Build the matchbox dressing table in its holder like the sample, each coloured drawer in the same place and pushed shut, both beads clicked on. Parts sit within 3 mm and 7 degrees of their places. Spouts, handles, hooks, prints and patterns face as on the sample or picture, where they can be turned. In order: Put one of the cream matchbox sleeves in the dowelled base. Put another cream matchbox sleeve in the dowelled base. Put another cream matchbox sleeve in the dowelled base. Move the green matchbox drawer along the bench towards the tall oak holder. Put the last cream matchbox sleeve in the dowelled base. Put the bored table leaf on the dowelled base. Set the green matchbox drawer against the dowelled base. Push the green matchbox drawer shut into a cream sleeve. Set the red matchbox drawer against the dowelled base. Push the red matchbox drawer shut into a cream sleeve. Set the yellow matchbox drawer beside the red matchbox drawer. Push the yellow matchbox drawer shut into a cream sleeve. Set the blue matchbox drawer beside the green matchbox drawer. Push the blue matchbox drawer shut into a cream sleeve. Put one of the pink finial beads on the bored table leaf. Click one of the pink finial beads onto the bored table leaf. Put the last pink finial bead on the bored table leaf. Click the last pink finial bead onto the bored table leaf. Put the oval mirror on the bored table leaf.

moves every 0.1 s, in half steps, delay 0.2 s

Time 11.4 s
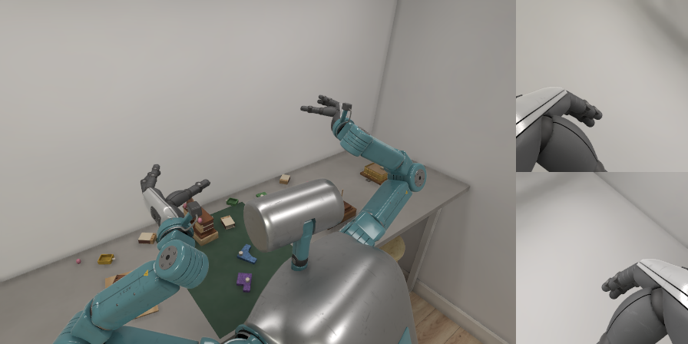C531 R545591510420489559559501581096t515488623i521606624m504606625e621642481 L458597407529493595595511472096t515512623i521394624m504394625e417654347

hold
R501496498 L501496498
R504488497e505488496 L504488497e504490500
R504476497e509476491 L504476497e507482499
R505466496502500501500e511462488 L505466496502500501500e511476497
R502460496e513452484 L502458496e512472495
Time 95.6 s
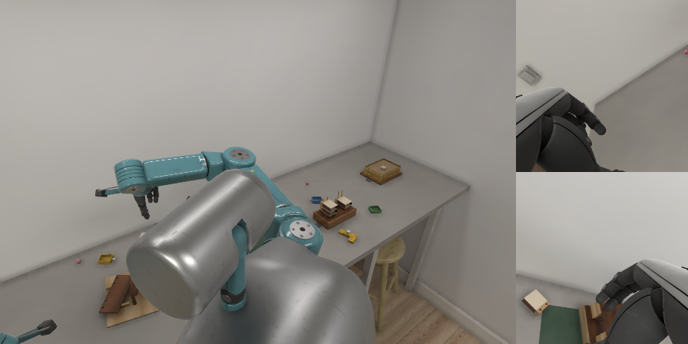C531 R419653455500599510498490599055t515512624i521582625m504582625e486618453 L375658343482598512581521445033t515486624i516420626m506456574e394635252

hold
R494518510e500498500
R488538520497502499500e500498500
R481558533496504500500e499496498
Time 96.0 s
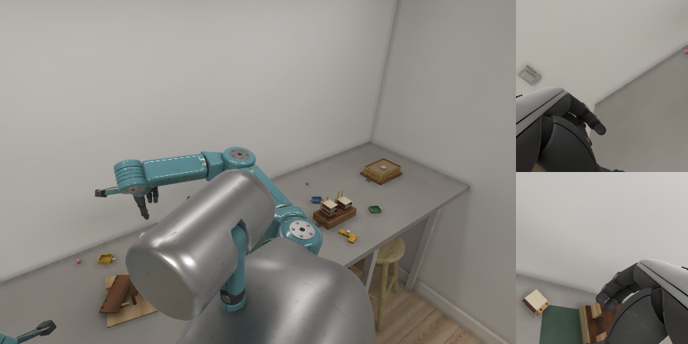C531 R418654455500599510497490599055t515512624i521582625m504582625e486618453 L375658342482598512581521445033t515486624i516420626m506456574e394635252

R476572540494506501500e495512498
R474582544494506501500e487532498
R473590547494504501500e482542496
R472588549494504501500e480542493
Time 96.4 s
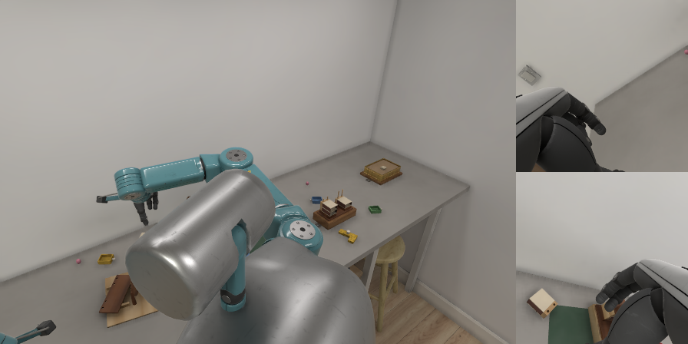C531 R415666462500600507501493600055t515512624i521582625m504582625e486618452 L375658342482598512581521445033t515486624i516420626m506456574e394635252

R476584547494506501500
R476576540496504500500
R478566535496504502500
R485550526
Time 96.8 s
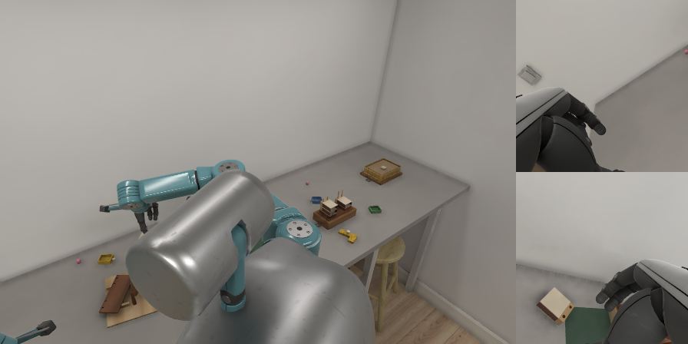C531 R409684471501600502505498600055t515512624i521582625m504582625e481627451 L375658342482598512581521445033t515486624i516420626m506456574e394635252

R490536519498502501500
R494518510
R497506504
hold
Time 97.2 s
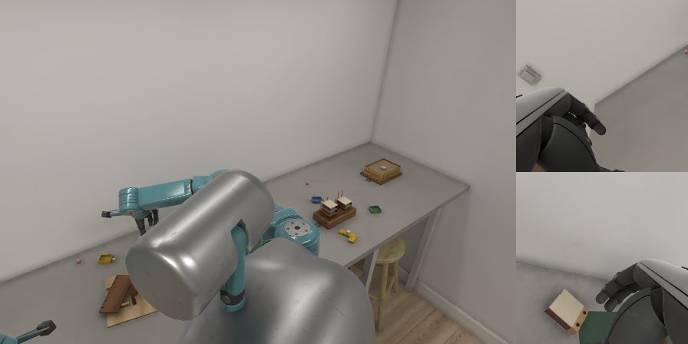C531 R406694476501600500506500600055t515512624i521582625m504582625e477634448 L375658342482598512581521445033t515486624i516420626m506456574e394635252

hold
R494514510
R489526522
R488534525
R491534521501500502500
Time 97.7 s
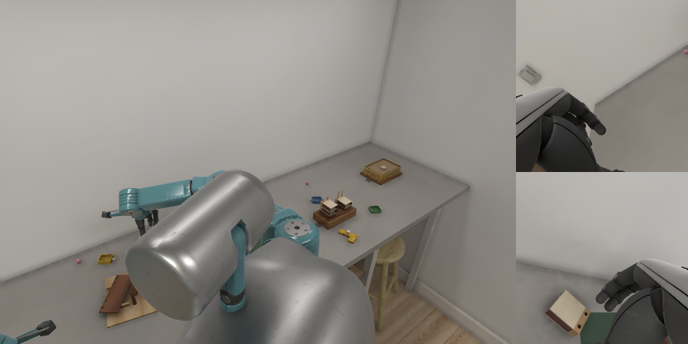C531 R406695477500600500506500600055t515512624i521582625m504582625e477634447 L375658342482598512581521445033t515486624i516420626m506456574e394635252

R495534512
R497530506
R499528503
R501524502
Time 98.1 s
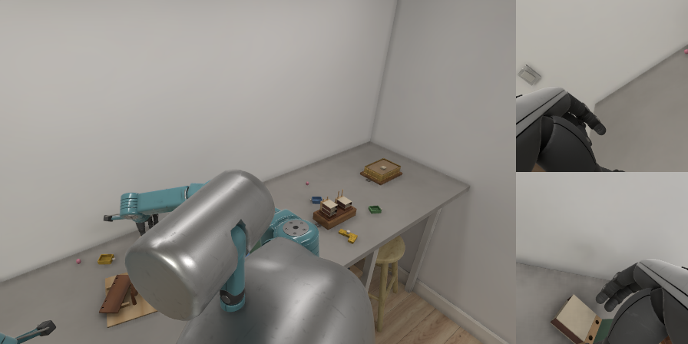C531 R404703481500600500506500600055t515512624i521582625m504582625e473639444 L375658342482598512581521445033t515486624i516420626m506456574e394635252

R500514500
hold
hold
hold
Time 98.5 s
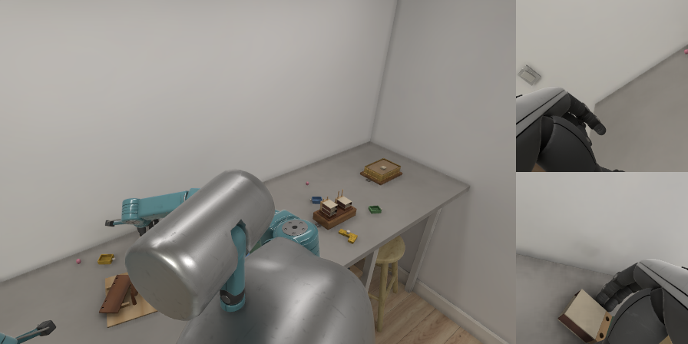C531 R404707482500600500506500600055t515512624i521582625m504582625e473641443 L375658342482598512581521445033t515486624i516420626m506456574e394635252

Rt500506500i500495500m500495500
hold
Ri500495500m500495500
Rt500504500i500495500m500495500
Rt500503500i500495500m500495500
Rt500503500i500495500m500495500
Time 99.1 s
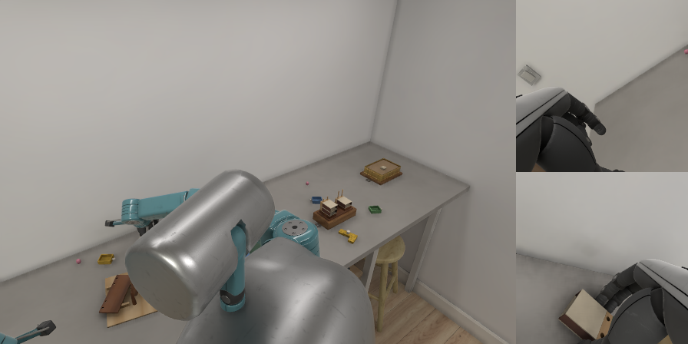C531 R404707482500600500506500600045t515517624i521577626m504577625e473641443 L375658342482598512581521445033t515486624i516420626m506456574e394635252

Rt500504500i500494500m500495500
Ri500495500m500495500
Rt500499500i500499500m500498500
Rt500504499i500498499
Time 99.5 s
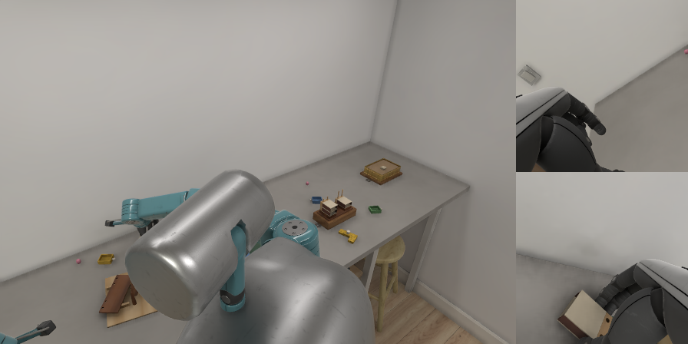C531 R404707482500600500506500600037t515520624i521571626m504571625e473641443 L375658342482598512581521445033t515486624i516420626m506456574e394635252

Rt500508499i500496499m500499499
Rt501509499
Rt501509499i500495499m500497499
Ri500494499
hold
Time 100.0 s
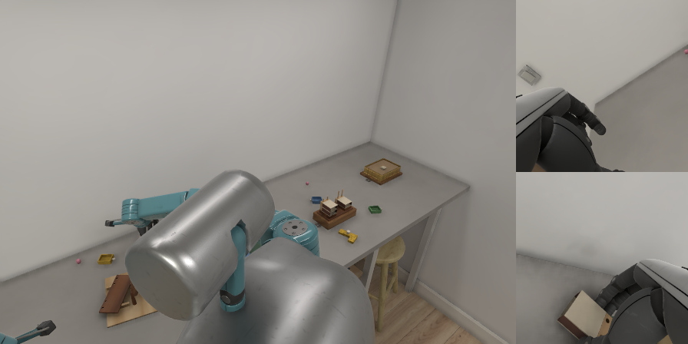C531 R404707482500600500506500600035t515521624i521570625m504571625e473641443 L375658342482598512581521445033t515486624i516420626m506456574e394635252

hold
R500486500
R502468499
R508452498500494500500
R515442494500484500500
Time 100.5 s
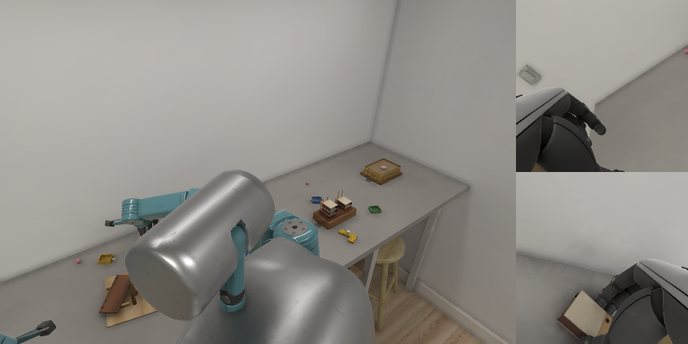C531 R404706481500600500506500600035t515521624i521570625m504570625e473641443 L375658342482598512581521445033t515486624i516420626m506456574e394635252

R522432490500474500500e558456544
R529426486500466500500e566452546
R533428485499462498500
R531434485497460499500
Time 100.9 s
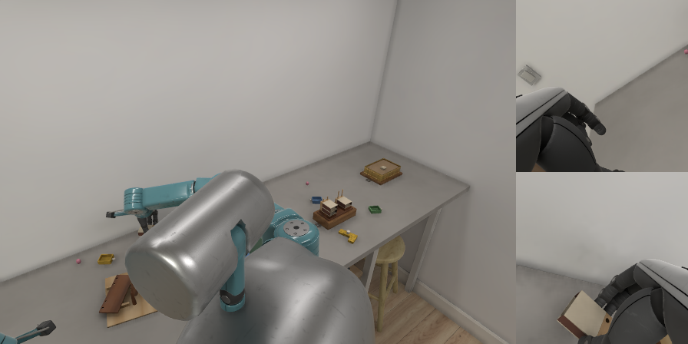C531 R407692480499600501493499600035t515521624i521570625m504570625e484631452 L375658342482598512581521445033t515486624i516420626m506456574e394635252

R525440487497460499500
R523448488500462500500
R519456489500462500500
R517462493499460498500
